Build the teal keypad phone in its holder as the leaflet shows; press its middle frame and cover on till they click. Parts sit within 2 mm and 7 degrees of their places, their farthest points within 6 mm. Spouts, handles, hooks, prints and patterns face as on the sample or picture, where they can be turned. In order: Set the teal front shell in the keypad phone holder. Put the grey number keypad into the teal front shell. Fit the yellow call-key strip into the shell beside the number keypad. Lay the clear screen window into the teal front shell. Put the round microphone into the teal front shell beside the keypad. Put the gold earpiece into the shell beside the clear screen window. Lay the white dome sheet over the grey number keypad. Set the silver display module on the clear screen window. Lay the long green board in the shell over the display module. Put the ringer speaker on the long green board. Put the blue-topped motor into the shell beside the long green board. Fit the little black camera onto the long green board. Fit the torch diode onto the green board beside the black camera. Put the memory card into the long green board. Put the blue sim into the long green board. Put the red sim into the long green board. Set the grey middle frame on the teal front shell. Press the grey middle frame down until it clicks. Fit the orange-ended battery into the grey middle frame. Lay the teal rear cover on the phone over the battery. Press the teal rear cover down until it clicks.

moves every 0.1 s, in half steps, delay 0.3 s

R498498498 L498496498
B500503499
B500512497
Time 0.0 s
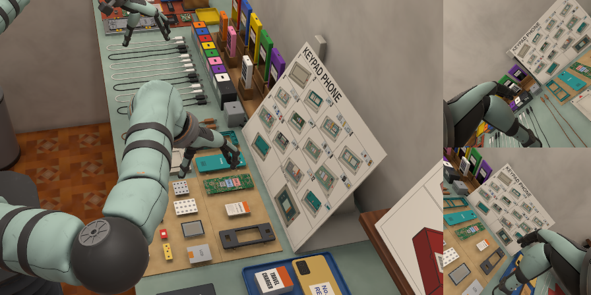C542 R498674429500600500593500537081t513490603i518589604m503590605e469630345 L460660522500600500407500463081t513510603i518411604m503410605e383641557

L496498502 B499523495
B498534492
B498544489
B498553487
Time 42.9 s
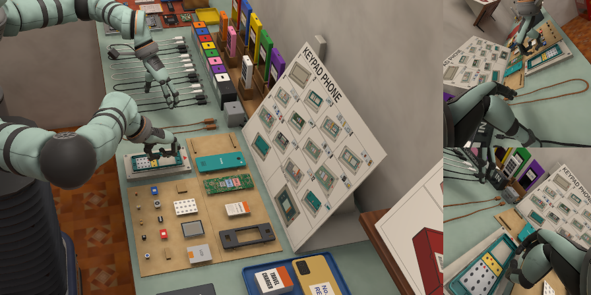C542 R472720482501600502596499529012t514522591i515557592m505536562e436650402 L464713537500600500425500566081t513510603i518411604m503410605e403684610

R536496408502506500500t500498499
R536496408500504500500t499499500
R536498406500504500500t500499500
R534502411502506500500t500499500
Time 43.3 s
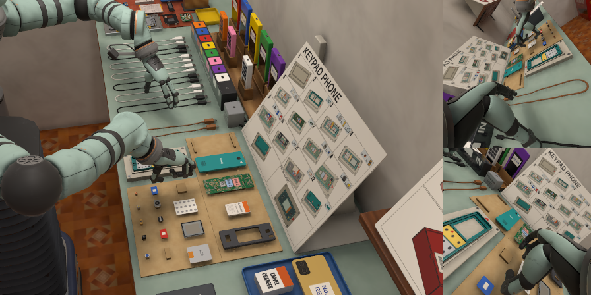C542 R481720461500600503597500525030t513510592i513569592m505536562e424651389 L464713537500600500425500566081t513510603i518411604m503410605e403684610

R526512429
R518518454500504500500
R508510477
hold
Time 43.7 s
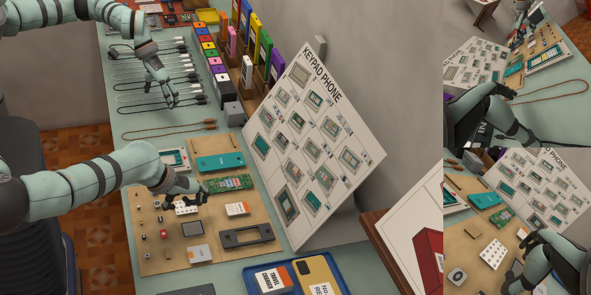C542 R489721441499600505598500522031t513509591i513569592m505536562e416652383 L464713537500600500425500566081t513510603i518411604m503410605e403684610

hold
hold
hold
R498498502
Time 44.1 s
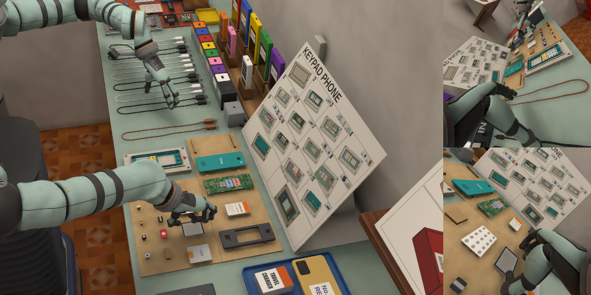C542 R491723436499600504598500521031t513509591i513569592m505536562e416652383 L465713537500600500425500566081t513510603i518411604m503410605e403684610

R498498504
R498496504
hold
hold
hold
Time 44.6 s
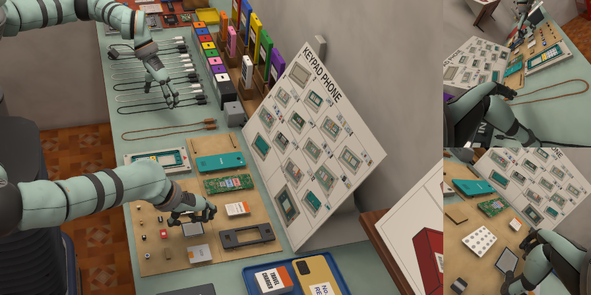C542 R491724437499600504598500521031t513509591i513569592m505536562e416653383 L465713537500600500425500566081t513510603i518411604m503410605e403684610

R498508502
R498520502e515502509
R498520500e515498511
R498512500e513500509
R498506502e510506505
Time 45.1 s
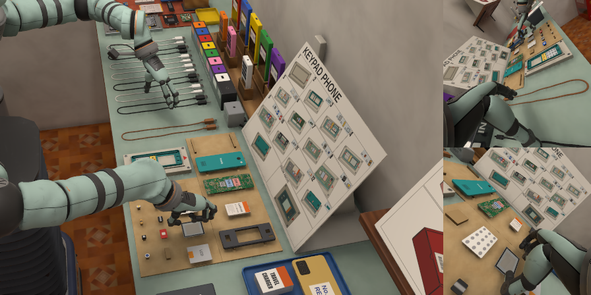C542 R491725437499600504598500521031t513509591i513569592m505536562e417653384 L464713537500600500425500566081t513510603i518411604m503410605e403684610

R498504500
hold
hold
R496496502
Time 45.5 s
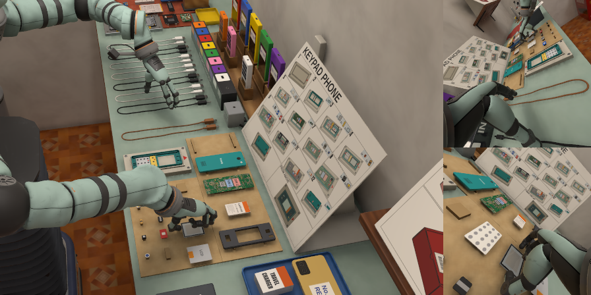C542 R491729437499600504598500521031t513509591i513569592m505536562e418653384 L465713537500600500425500566081t513510603i518411604m503410605e403684610

hold
Rt500503500i500498500
Rt500505499i500496500
Rt501504499
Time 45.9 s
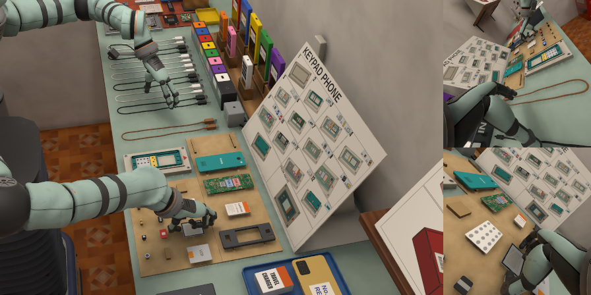C542 R491729437499600504598500521031t513509591i513569592m505536562e418653384 L465713537500600500425500566081t513510603i518411604m503410605e404684610

Rt501504500i501495500
Ri500499500
Rt500502500i501497499
Rt500503499m500500498
Ri501496499m500500497
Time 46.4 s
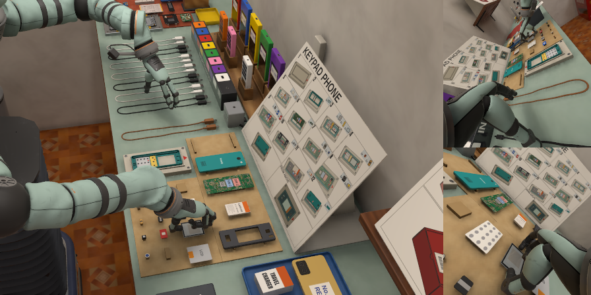C542 R491729437499600504598500521026t513512591i513566592m505536562e418653384 L464713537500600500425500566081t513510603i518411604m503410605e404684610

Ri500496499
Rm500500497
hold
hold
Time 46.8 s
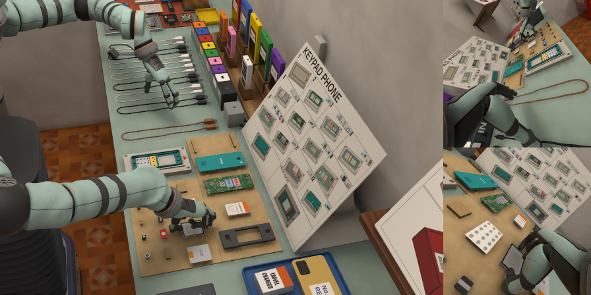C542 R491729437499600504598500521026t513513591i514566592m505536560e418653384 L465713537500600500425500566081t513510603i518411604m503410605e404684610

R498494502m500500498
R498490502
R498482500
R496474504
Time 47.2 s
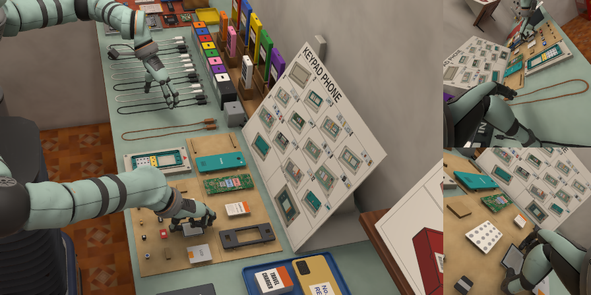C542 R491729437499600504598500521026t513513591i513566592m505536557e418653384 L464713537500600500425500566081t513510603i518411604m503410605e404684610

R492464521
R484458542
R474470571
R468486591
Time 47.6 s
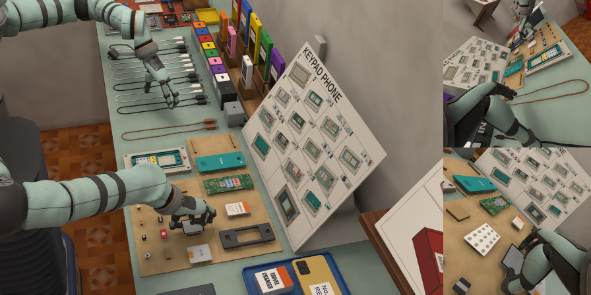C542 R491725438499600504598500521026t513513591i513566592m505536556e417652384 L464713537500600500425500566081t513510603i518411604m503410605e404684610

R465494599
R465496599e557494549
R463498600e562494563
R463498600e560496565
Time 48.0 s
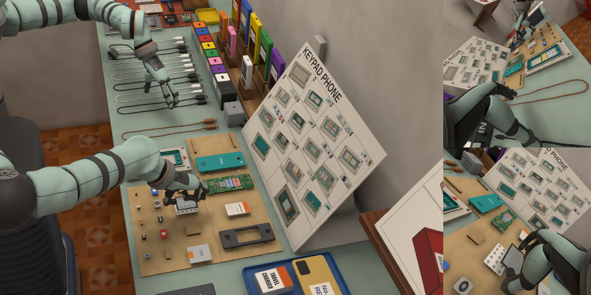C542 R485720454499600504598500521026t513513591i513566592m505536556e425651390 L464713537500600500425500566081t513510603i518411604m503410605e404684610

R465504599
R466510595500502500500
R472516575
R480520550
